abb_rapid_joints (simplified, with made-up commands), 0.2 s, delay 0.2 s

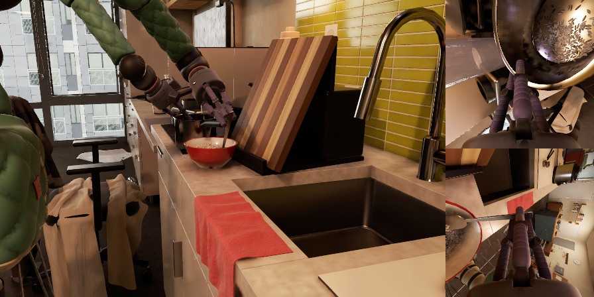R joints -27 55 20 63 -70 91 26, 613 -81 1062, 19 -83 -53, 46 -41 79, 19. L joints 9 -4 63 87 -135 27 76, 588 286 1005, 70 21 -68, -34 -74 -58, 14. Torso joints 302. Camera 353 -933 1205, 27 93 -24, 96 -28 0
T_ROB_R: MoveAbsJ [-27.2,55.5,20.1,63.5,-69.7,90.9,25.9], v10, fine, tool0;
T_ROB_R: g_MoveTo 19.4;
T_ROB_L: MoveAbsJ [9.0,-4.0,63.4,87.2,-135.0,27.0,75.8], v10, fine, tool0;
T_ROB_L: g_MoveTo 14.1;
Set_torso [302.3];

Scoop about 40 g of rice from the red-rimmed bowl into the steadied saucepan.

T_ROB_R: MoveAbsJ [-23.3,47.5,22.4,69.4,-61.1,72.5,26.8], v200, fine, tool0;
T_ROB_R: g_MoveTo 0.2;
T_ROB_L: MoveAbsJ [8.7,-3.3,63.2,87.0,-134.1,28.3,75.0], v20, fine, tool0;
T_ROB_L: g_MoveTo 7.5;
